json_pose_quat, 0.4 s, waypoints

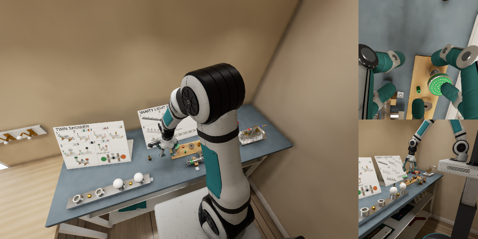R 471 95 171, 8 3 -100, 69 -72 3, 63, tips 0 -39 147, 37 -12 146, 23 32 146, -23 32 146, -38 -12 146. Base. Camera 18 163 910, 66 -21 -72, -30 -95 0
{"arm": {"position": [0.471, 0.095, 0.171], "rotation": [0.000, 0.926, 0.374, 0.046], "gripper": 0.063, "thumb": [0.000, -0.039, 0.147], "index": [0.037, -0.012, 0.146], "middle": [0.023, 0.032, 0.146], "ring": [-0.023, 0.032, 0.146], "little": [-0.038, -0.012, 0.146]}, "base": [0.000, 0.000, 0.000]}

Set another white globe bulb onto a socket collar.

{"arm": {"position": [0.523, -0.042, 0.179], "rotation": [0.020, 0.865, 0.497, 0.072], "gripper": 0.062, "thumb": [0.000, -0.040, 0.147], "middle": [0.023, 0.031, 0.146]}}
